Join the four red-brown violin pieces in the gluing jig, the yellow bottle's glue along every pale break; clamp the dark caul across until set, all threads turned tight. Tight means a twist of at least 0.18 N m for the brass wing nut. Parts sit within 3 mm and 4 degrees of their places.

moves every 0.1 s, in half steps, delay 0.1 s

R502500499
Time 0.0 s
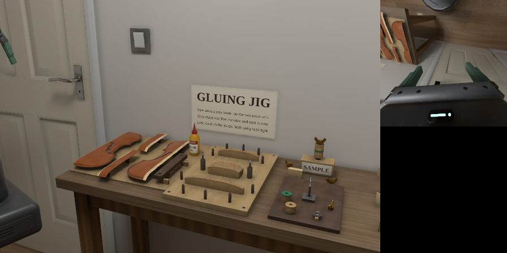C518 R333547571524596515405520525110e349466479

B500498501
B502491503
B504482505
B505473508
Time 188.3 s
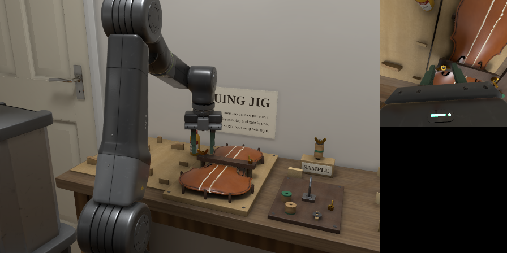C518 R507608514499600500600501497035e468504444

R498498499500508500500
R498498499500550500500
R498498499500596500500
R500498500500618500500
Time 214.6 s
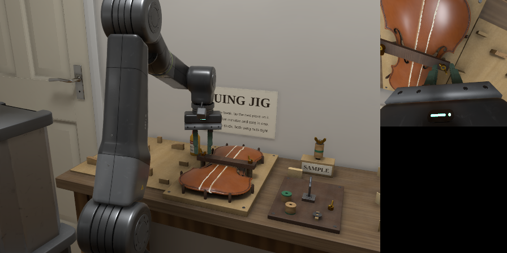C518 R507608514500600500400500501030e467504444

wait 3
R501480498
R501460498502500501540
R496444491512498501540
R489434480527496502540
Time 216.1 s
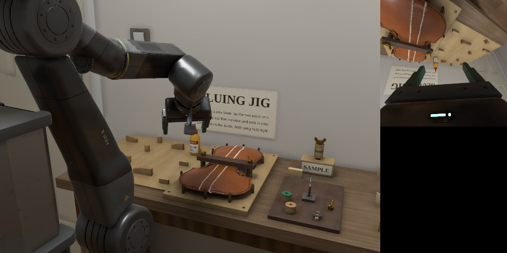C518 R492580488492574567401500489096e441502385

hold
hold
R502500501500500500500
hold
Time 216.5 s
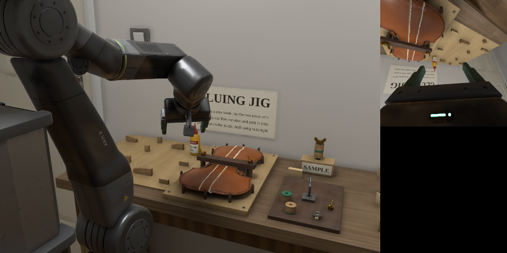C518 R492580488491574567401499488096e439503384

R499500502
hold
hold
hold
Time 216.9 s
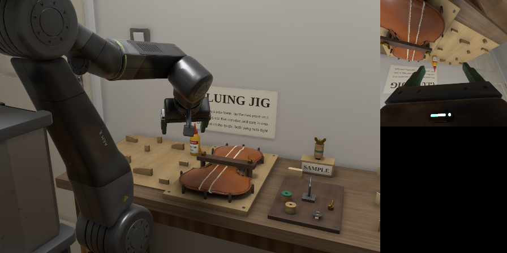C518 R492580488491574567401499488096e439503384

hold
hold
hold
hold
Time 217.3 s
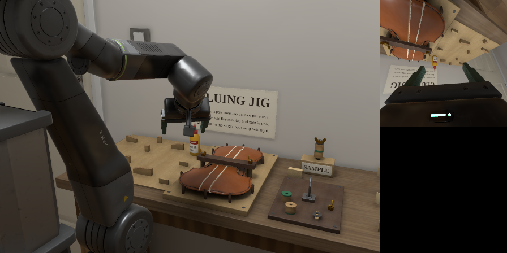C518 R492580488491574567401499488096e439503384

hold
hold
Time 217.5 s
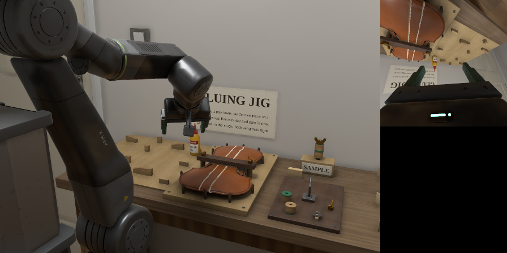C518 R492580488491574567401499488096e439503384

hold
hold
hold
hold
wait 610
done
